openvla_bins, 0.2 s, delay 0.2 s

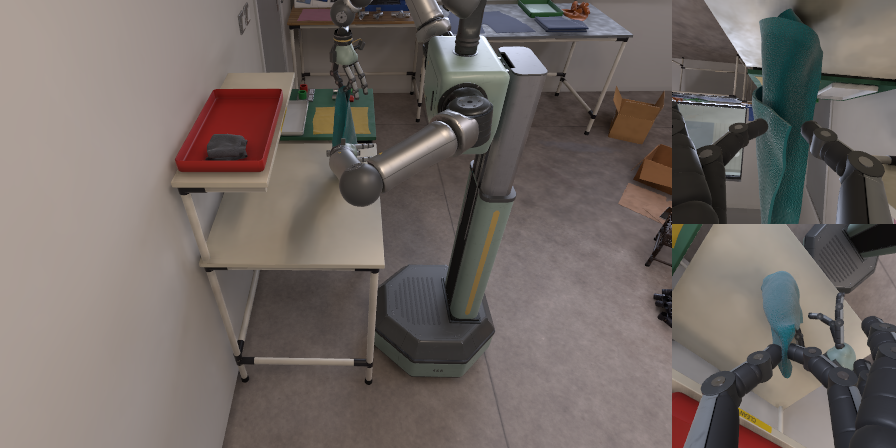R 25 -467 1472, 2 73 68, 74 44 -50, 0, tips 0 -10 144, 23 78 145, 0 8 146, -23 78 145. L 30 -258 1561, 4 -24 97, -100 0 4, 31, tips 0 26 145, 23 -99 132, 0 -23 146, -23 -97 134. Base. Camera 1039, -2 -74 -67

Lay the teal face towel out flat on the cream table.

128 128 128 128 128 128 0 128 128 128 128 128 128 128 128 128 128 128 128 130 123 133 128 128 128 59 128 126 127 128 128 128 128 129 128 128 128 128 128 128 128
